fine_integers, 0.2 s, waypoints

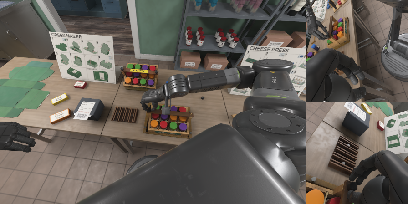R 335 -155 946, 3 2 -100, 69 72 3, 17, tips 15 30 125, 24 62 127, 7 63 126, -9 40 62, -22 40 56. L 334 320 1047, 0 0 -100, 33 94 0, 10, tips 15 -34 125, 24 -60 125, 6 -59 125, -10 -40 66, -21 -39 59. Base. Head -27 56. Camera 54 -32 1460, 50 -25 -83, -45 -89 0
33489,-15543,94561,11721,28982,472,1696,1473,3018,12507,2445,6163,12651,680,6264,12606,-943,4026,6197,-2169,3954,5602,33360,31978,104748,5313,30942,-32,1041,1496,-3385,12455,2402,-5954,12501,609,-5897,12530,-991,-4036,6589,-2146,-3922,5942,0,0,0,-4717,9770

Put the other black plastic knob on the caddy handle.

33484,-15541,94512,11737,28978,483,2536,1479,2730,12458,2395,6760,12550,679,6614,12552,-943,4026,6397,-2169,3954,5752,33377,31973,104737,5315,30952,-38,1032,1505,-3468,12455,2405,-5959,12500,607,-5891,12532,-992,-4032,6585,-2125,-3920,5926,12,-3,2,-4711,9762
